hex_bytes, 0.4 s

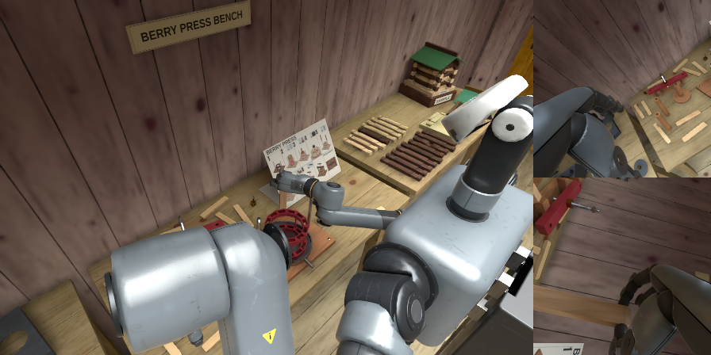R 48 744 853, -21 36 91, -97 -22 -13, 10, tips 17 27 108, 25 63 109, 6 45 63, -14 43 56. L -133 403 210, 0 100 0, 66 0 -75, 96, tips 17 13 122, 29 -106 123, 6 -107 125, -18 -107 121. Base. Camera 1057, -1 66 75, 100 1 0

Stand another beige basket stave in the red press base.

8B37D984E800800800FFF7EF77A84080D87385980080E7FA8008007F2800800800800800800000800800800800800800800800800800800800800800800
